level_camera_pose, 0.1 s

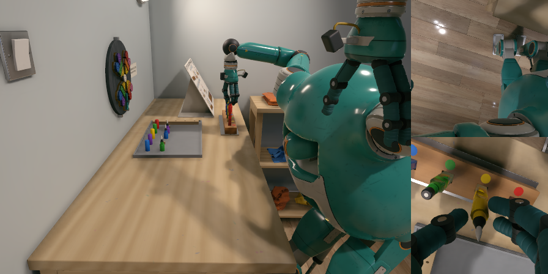R 109 311 1285, 0 100 2, 40 2 -92, 21, tips 0 -20 145, 12 16 145, -12 21 147. L 238 132 433, 0 100 0, -25 0 97, 126, tips 0 75 145, 12 -74 147, -12 -74 147. Base. Camera 441, 0 35 94, 100 0 0
R527578571500600502540502408021t500500500i500500500m500500500 L559533358500600500475500597126t500500500i500500500m500500500 B500500500

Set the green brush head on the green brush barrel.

R527578571500600502540502408023t500499500i500502501m500499500
